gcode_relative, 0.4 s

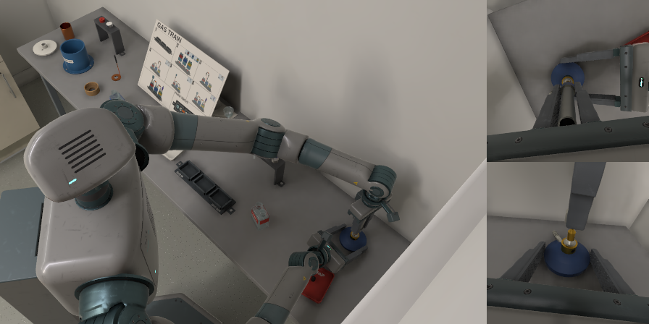R 732 136 866, 80 42 -43, 46 -89 0, 89. L 736 137 947, 0 0 -100, -89 -45 0, 27. Base. Camera 251 -471 2207, 10 58 -81, 99 -16 1

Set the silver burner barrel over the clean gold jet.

T1 G91 G1 X0.0 Y0.0 Z0.0 A0.0 B0.0 C0.0 S78.8
T2 G91 G1 X0.6 Y0.2 Z-8.2 A0.0 B0.0 C0.0 S0.5
